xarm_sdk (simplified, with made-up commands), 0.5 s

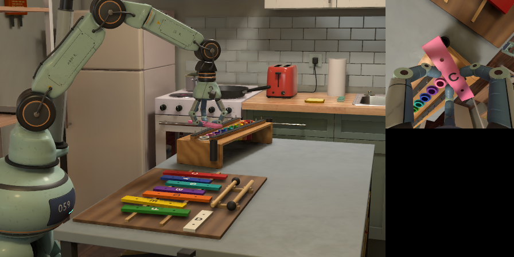R 430 306 140, -1 -1 -100, -100 1 1, 36, tips 0 -25 132, 24 14 133, -22 12 132. Base. Camera 995 -1483 483, -32 93 -19, 95 32 -1
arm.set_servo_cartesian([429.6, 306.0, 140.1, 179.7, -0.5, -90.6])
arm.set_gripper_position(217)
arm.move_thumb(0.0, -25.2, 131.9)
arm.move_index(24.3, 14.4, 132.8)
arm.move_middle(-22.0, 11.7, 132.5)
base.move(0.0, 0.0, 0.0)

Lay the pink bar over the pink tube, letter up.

arm.set_servo_cartesian([423.6, 382.5, 131.8, 180.2, 0.1, -72.4])
arm.set_gripper_position(129)
arm.move_thumb(0.0, -23.0, 130.9)
arm.move_index(14.5, 8.5, 127.2)
arm.move_middle(-16.9, 13.3, 131.1)
base.move(0.0, 0.1, 0.0)
